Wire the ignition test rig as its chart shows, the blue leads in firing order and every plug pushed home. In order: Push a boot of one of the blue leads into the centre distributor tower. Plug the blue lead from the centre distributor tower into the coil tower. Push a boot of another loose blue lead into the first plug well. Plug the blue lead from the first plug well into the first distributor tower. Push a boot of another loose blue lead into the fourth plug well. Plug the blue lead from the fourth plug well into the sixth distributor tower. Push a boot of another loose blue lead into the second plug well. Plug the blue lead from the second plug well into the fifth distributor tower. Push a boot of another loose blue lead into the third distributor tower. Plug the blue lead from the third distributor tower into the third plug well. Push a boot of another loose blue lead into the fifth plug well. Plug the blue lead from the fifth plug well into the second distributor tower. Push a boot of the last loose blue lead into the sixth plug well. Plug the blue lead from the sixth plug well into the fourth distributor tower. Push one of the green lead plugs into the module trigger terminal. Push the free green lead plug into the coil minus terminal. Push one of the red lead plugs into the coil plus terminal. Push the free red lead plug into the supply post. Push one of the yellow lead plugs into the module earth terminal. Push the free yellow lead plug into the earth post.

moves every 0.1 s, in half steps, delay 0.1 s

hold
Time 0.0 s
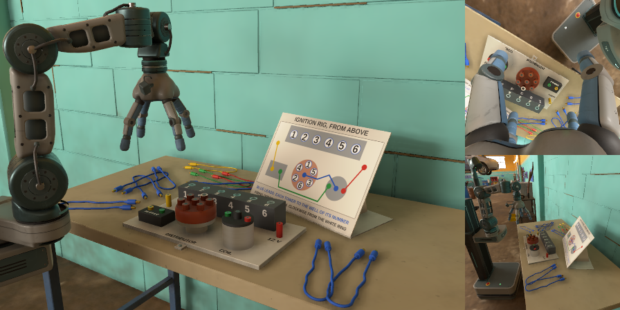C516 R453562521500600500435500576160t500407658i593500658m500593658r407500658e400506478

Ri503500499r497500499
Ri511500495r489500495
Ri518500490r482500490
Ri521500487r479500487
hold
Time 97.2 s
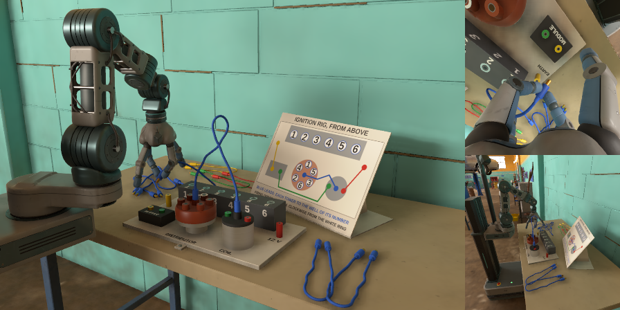C516 R445597576499600508413495549009t500486655i598500655m500514657r402500656e419498511

R575480518545418497500
R577498518549420493500
R569522515553432490500
R555540510557448492500e575532490
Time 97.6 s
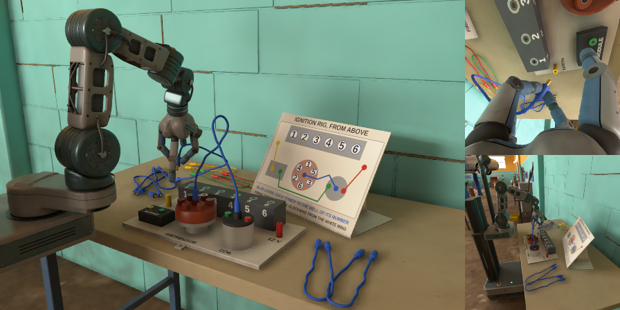C516 R460593580489593536401492490009t500486655i598500655m500514657r402500656e428500509

R532544503547472497500e568534487
R512538497530490501500
R502522500514500501500
R500510500
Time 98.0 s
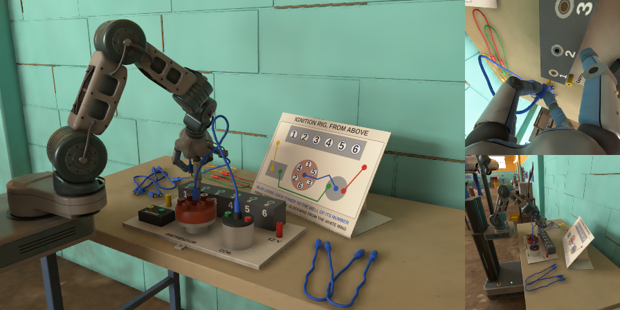C516 R465601581482580558404500471009t500486655i598500655m500514657r402500656e438506508

hold
hold
hold
hold
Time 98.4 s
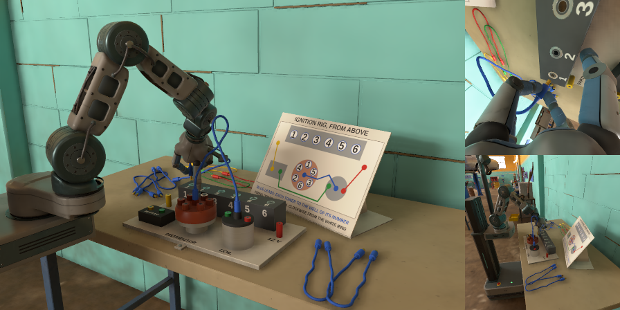C516 R465602581483579559404500472009t500486655i598500655m500514657r402500656e438506507

hold
hold
hold
hold
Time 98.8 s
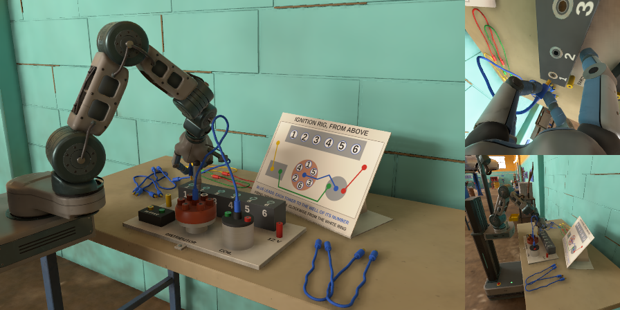C516 R465602581483579559404500472009t500486655i598500655m500514657r402500656e438506507

hold
R498508498506500499500
R498518496510500497500
R498520496508502497500
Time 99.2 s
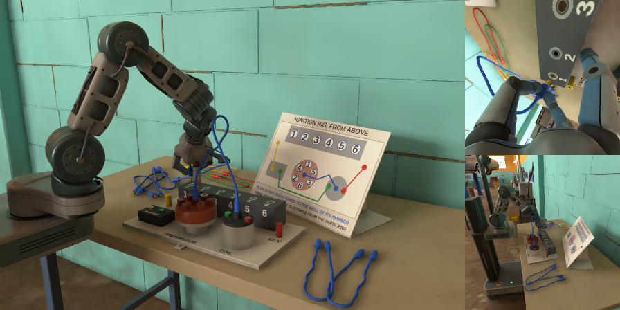C516 R465604581483577561404502472009t500486655i598500655m500514657r402500656e439506507

R498518498504502498500
R500514498500500498500
R503510494496500498500
R503508492488500497500
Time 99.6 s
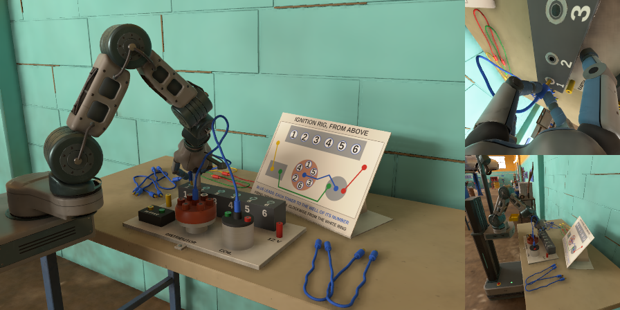C516 R465606580485577562404504472009t500486655i598500655m500514657r402500656e440507507

R501506492484502496500
R503506494488502497500
hold
hold
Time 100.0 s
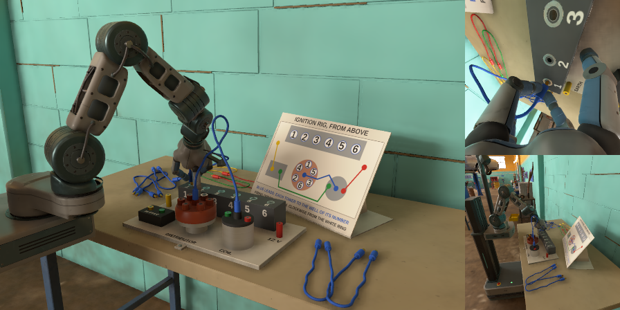C516 R465606580487581557404504472009t500486655i598500655m500514657r402500656e438506508

R503504494
hold
hold
R503512494t500518490m500470479
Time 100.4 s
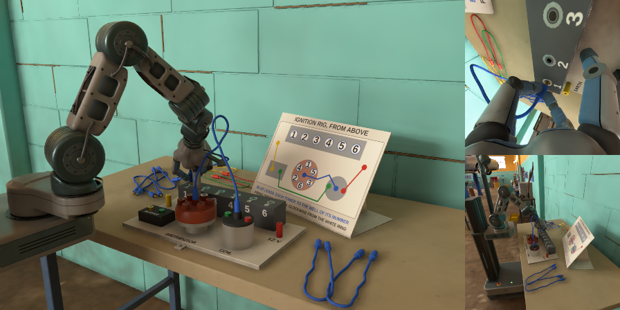C516 R465606580487581557404504472009t500486655i598500655m500514657r402500656e438506508

R503518494t500519488m500468477
R505522494
R502524496m500468477
R502528498
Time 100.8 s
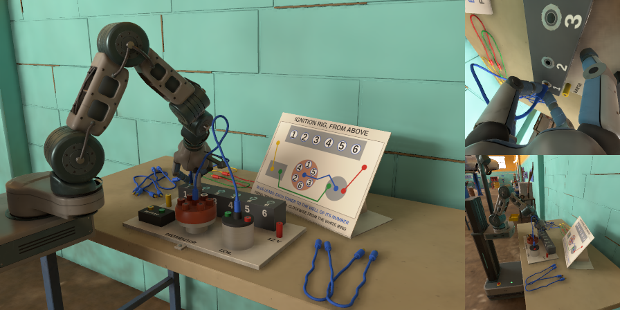C516 R465608579487581558404504472008t500486655i598500655m500513656r402500656e439506508

R502532496
hold
hold
R500518502
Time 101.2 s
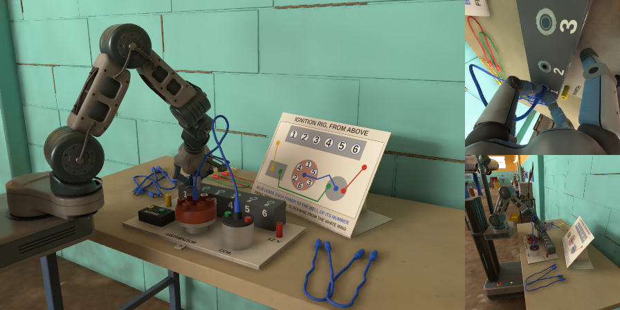C516 R466610579487581558404504473008t500486655i598500655m500513656r402500656e440507508

hold
hold
R500508502
R500500502t500515492m500475484
R500500502t500505498m500491496
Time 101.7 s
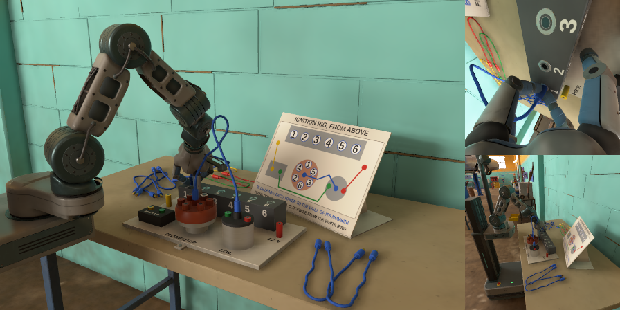C516 R466609579487581557404504473008t500486655i598500655m500513656r402500656e439507508

R500500502t500499500m500501500
Rt500497500m500503500
Rt500497499m500503499
hold
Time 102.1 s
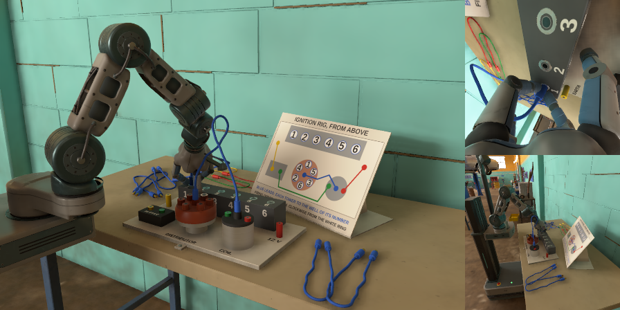C516 R466609579487581557404504473015t500483655i598500655m500516657r402500656e439506509

hold
Rt500500501i508500496m500503501r492500496
R500498500t500498502i514500492m500504501r485500491
R500484500i515500491m500504501r482500489
R500466498t500497502i514500491r486500490
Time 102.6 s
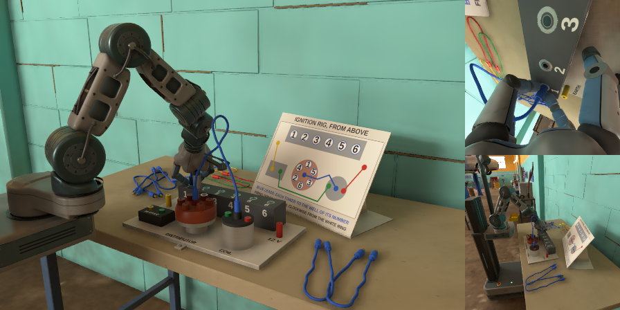C516 R465609579487581556404504473020t500481656i606500651m500519657r393500651e438506508

R502444498t500498501i511500492r488500491
R502430500i509500494r491500493
R500422500t500499500i507500494m500501500
R498422502i506500495r496500497
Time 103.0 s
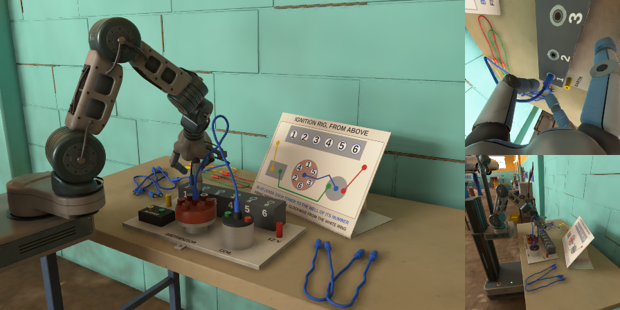C516 R466596579487582557404504473024t500479657i620500642m500521657r379500641e432502504

R498422502i503500497
R500422504498502502500r499500499
R493428511485514506500
R484438522472530513500
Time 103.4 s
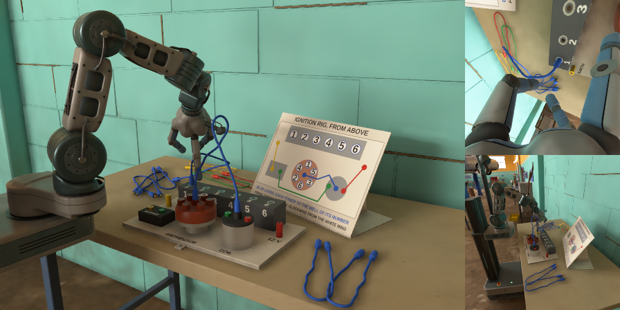C516 R465580579488583555403503475025t500478657i623500638m500522657r376500638e425499502

R474458539458552518500
R468476555450570519500
R466488573454582521500
R467494585464588520500
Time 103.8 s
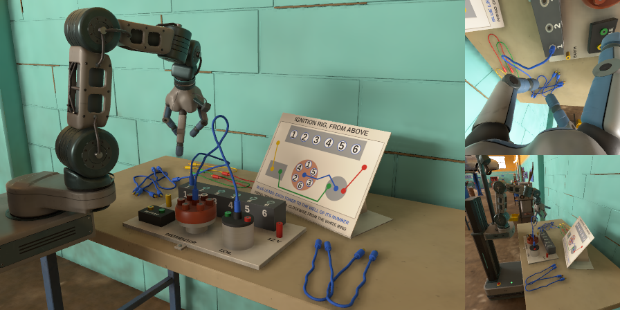C516 R460572587494595532402488518025t500478657i624500638m500522657r376500638e423498513

R470498591470592517500
R470500595474594513500
R471504600477594508500e510518612
R473510602479594506500
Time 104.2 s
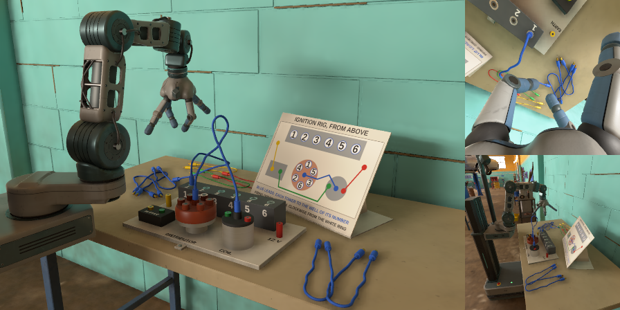C516 R454571606497599514438488578025t500478657i624500638m500522657r376500638e426501536

R473520606481596504500
R476532610486594501500
R479542604492584499500
R484546591496572498500
